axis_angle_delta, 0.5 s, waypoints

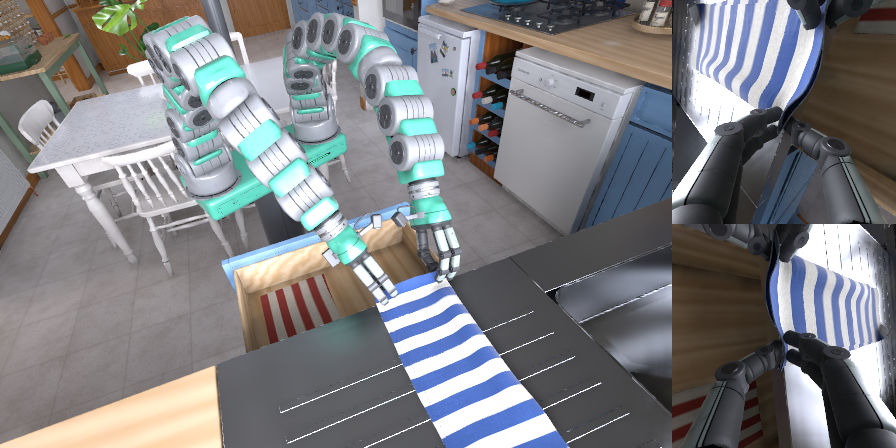R 812 -176 938, 64 16 -75, 75 -34 57, 0, tips 0 -8 147, 12 7 148, -12 9 147. L 852 -68 938, 55 -33 -77, -81 2 -59, 0, tips 0 6 147, 12 -9 148, -12 -13 147. Camera 1141 -469 1495, -64 41 -65, 62 77 -13

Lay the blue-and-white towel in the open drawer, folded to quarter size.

right position: 0.0 0.0 2.3; rotation: 0.00 1.00 0.05 0.1; thumb: 0.0 2.0 -0.9; index: 0.0 -1.7 -0.7; middle: 0.0 -1.6 -0.6
left position: 0.0 0.0 2.4; thumb: 0.0 -0.3 -0.1; index: 0.0 0.3 -0.2; middle: 0.0 1.0 0.0
